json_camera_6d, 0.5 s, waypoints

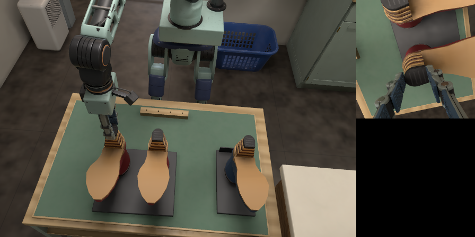R -195 24 792, -5 57 82, -5 82 -58, 41. Base. Camera 932, 5 -58 -82
{"arm": {"position": [-0.195, 0.024, 0.792], "rotation": [0.998, 0.064, 0.011, -0.046, 0.816, -0.576], "gripper": 0.041}, "base": [0.000, 0.000, 0.000]}

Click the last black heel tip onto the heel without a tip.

{"arm": {"position": [-0.199, 0.030, 0.801], "rotation": [0.998, 0.066, 0.012, -0.047, 0.816, -0.577], "gripper": 0.030}, "base": [0.000, 0.001, 0.000]}
